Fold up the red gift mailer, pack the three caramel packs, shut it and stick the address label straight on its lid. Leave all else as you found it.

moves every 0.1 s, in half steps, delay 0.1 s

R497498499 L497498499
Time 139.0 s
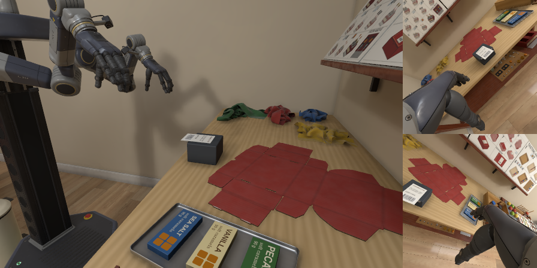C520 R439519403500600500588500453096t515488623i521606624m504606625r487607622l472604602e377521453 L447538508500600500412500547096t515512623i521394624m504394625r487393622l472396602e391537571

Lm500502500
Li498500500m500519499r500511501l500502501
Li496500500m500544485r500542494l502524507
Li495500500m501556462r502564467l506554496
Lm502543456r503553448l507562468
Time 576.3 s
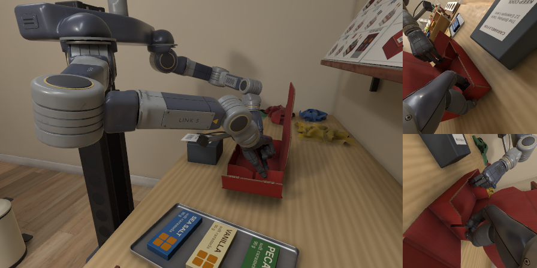C520 R542578388543590488528500596000t514540624i523553626m506553624r490542556l478542551e450519331 L547585446525597505533487594008t516466625i523443624m506443624r489456556l478459552e519527539

Lt500494498m500499500r500502504l501501502
Lt500495499r500502504l501501502
Lt500491497i500503499m500501499
Lt500487496i499505499m500504499r500500502l501500500
L502506503499498505500t500486496r500499500l500499499
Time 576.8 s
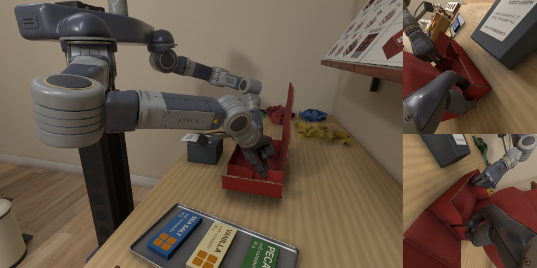C520 R542578388543590488527500596000t514540624i523553626m506553624r490543556l478542551e450519331 L547584446526597504532487594009t516466625i523442625m506443624r490458557l478460554e519527539

L503504505494494513500i499505498m500502499r500499499l500499498
L505506509487492514500
L506510510482496513500l500499498e476530519
L504518511483498510500t501485495r500501500
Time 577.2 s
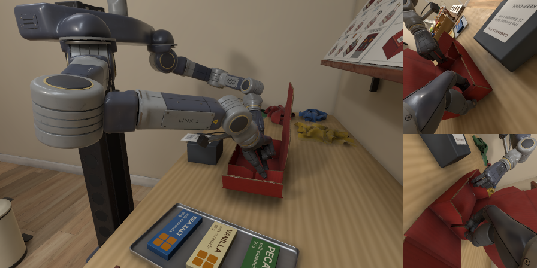C520 R542578388543590488527500596000t514540624i523553626m506553624r490543556l478542551e450519331 L547584446520598500530493595007t515467625i523445624m506445624r490456556l478459552e517529540

Ri497487494 L505526513485498506500t502484495i499503499
L504534514490498506500t501484495i500502499m500502499
L504538514i500502500
L505540516
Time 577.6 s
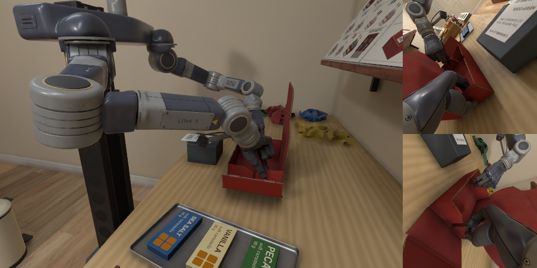C520 R542578388543589488527500596000t514540624i523552626m506553624r490543556l478542551e450519331 L547584445518598491531504595011t515470625i523444624m506444624r490456556l478458551e514533543

L505540516r500501500
hold
hold
L504526514t501477493i499505498m500504499
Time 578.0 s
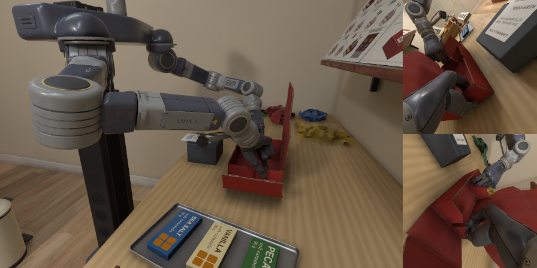C520 R542578388543589488527500596000t514540624i523552626m506553624r490543556l478542551e450519331 L547584445518598491531503595011t515471625i523444624m506445623r489456556l478458551e514533542

L503514512t502474491i499506497m499505498
L503502512490498510500
L503494512481498511500i499505498
L502494511470496513500e462542518
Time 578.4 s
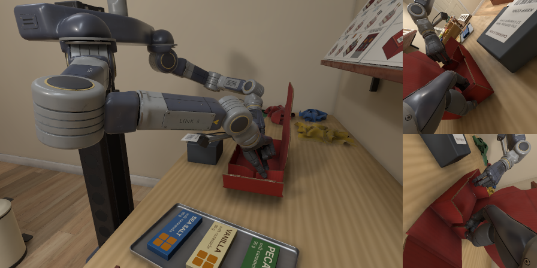C520 R542579388543590488527500596000t514540624i523552626m506553624r490543556l478542551e450519331 L547584446516598489531506595006t516467625i523447623m505447623r489456556l478458551e514534543

Rt508520492i497487494m500495498 L502496511464498514500t501478492m500504498e455552514
L502500508474498511500
L500504504485498506500t501479493i499505498
Lm500506497
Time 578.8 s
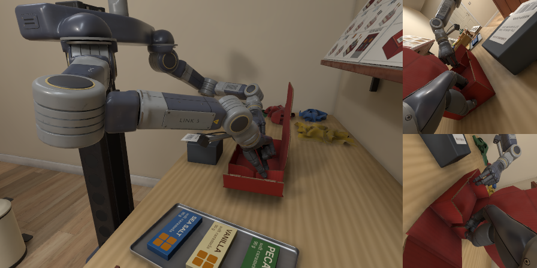C520 R542578388543590488527500596000t514540624i523552626m506553624r490543556l478542551e450519331 L547583447510595471530525592006t515466625i523446624m506445624r489456557l478458551e507542546

hold
hold
L499510503t501482493i499504498m500505497
L499516503t501483495i499503499
L499522503t500485495m500504498
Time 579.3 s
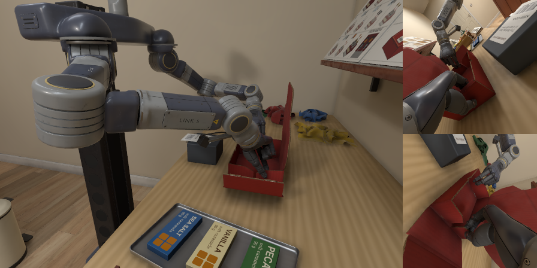C520 R542578388543590488527500596000t514540624i523552626m506553624r490543556l478542551e450519331 L547583447510595469530527592006t515466625i523446624m506445624r489455557l478458551e505543546

L499526503i499502499m500503498
L499530503t501485495m500502499
L499532503i500501499m500501499
hold
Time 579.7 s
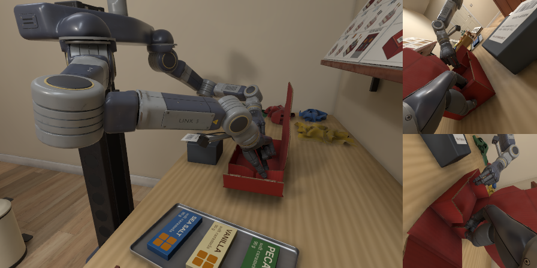C520 R542578388543589488527500596000t514540624i523552626m506553624r490543556l478542551e450519331 L547583447511594469530527592006t515466625i523445624m506445624r489455557l478458551e505544546

Lt501486496r500501499
Li500502500
Lt501487496
Lt501485495i499503499m499503498
L500530500t502478492i498507498m499507497r500502499
L500532500t502477491i498507497
L500534500i499507497
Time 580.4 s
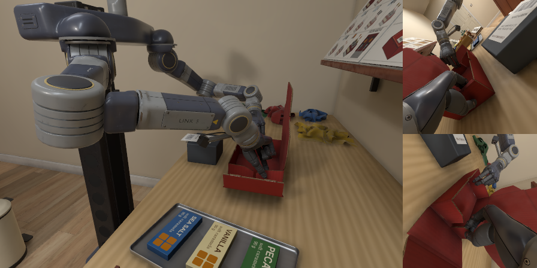C520 R542579388543589488527500596000t514540624i523552626m506553624r490543556l478542551e450519331 L547583448511594468530527592006t515465624i523445624m506444624r489455558l478458551e505544546

Rt509520492 L498536501t502477491m500507496r500501499
hold
hold
hold
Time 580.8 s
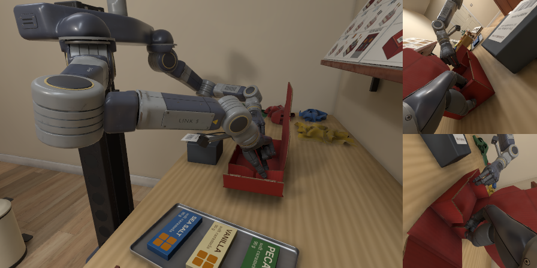C520 R542579388543589488527500596000t514540624i523552626m506553624r490543556l478542551e450519331 L547584448511594468530528591005t515465624i523445624m506444624r489455558l478458551e504545546

L500536500506500506500t501482494i499504498m500505498
L500536500510500506500t501486496i499502499m500503499
L499538498514500504500t501490497i500501500m500502499
L499538498514498504500t501492498i500501500m499501499
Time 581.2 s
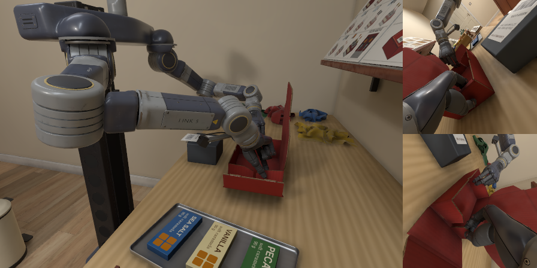C520 R542579388543589488527500596000t514540624i523552626m506553624r490543556l478542551e450519331 L547584448512595471530525592005t515464624i523444624m507444624r489455558l478458551e505544546

L498538501512500505500t500493498i500501500m500500499r500502499
L498538501509500504500t500494499i500499500l501501501
L498540501507500505500t500495499m500500501r500503501l501501502
Lt500495499m500500501r501502502l501501503e505504493
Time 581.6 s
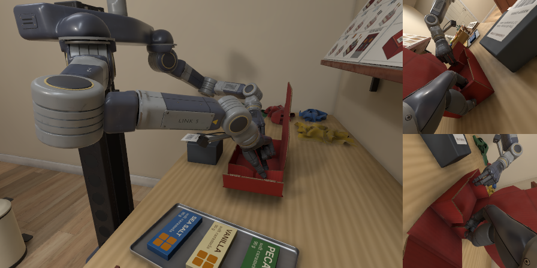C520 R542579388543589488527500596000t515540624i523553626m506554624r490543556l478542551e450519331 L548584447514596476530519594007t515465624i523444625m506443624r489456556l478458551e507541545

Lt500495499r501502503
Lr500502504l501501503
Rt507515495i498490496m500496498 L499536503t500496499i500499500m500499500r500501503
R500502500t502505499i500496499m500498500 L498528501507500508500t500502500i501493501m500493501
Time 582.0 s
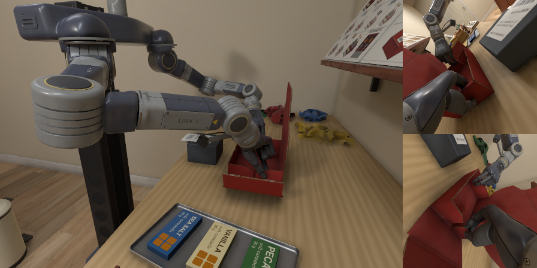C520 R542579388543589488527500596000t515540624i523553626m506553624r490543556l478542551e450519331 L548584447515596477530518594008t515466625i523443625m506443625r490457556l478460554e508540546

R500498500t500499500i500501500m500501500 L498516501508500507500t500515500i501482501m500482501r500502504l500501504
R500496500t500498500i500502500m500502500 L497508499507500505500t500523500i500479501m500477500r500503508
R500494500t500497500i500503500m500503500 L497500499509500504500t500521500i500480500m500480500r500503508l500500504
R494486501t500496500i500504500m500504500 L496492498510500501500r500501508l501500502
